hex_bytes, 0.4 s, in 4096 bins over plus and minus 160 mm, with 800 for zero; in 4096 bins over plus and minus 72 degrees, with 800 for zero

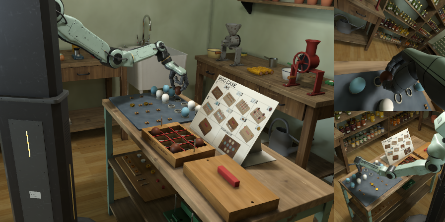R 88 575 1838, 1 100 0, 97 -1 -23, 30, tips 20 32 148, 31 82 150, 8 80 150, -13 49 73. Base. Camera 674, 1 37 93, 100 -4 0

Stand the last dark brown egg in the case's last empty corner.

5058A665D800800800E078098188018008008008057E87FB80080A7DC800800800
